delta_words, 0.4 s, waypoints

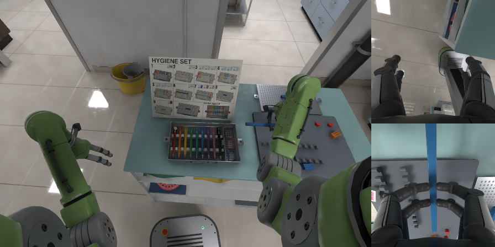R 404 695 433, 1 100 1, 6 -1 100, 9, tips 18 -12 130, 18 12 130, -18 13 130, -18 -12 130. L -367 647 244, 0 100 0, 100 0 10, 126, tips 18 74 147, 18 -74 147, -18 -74 147, -18 74 147. Base. Head -6 57. Camera 1635, 0 84 54, 100 0 0

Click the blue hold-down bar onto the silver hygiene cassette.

R left 168 near 28 ccw 1 tipleft 1 close 9t500511493i500483488m500483490r500519488 L right 0 tipaway 0 B500500500
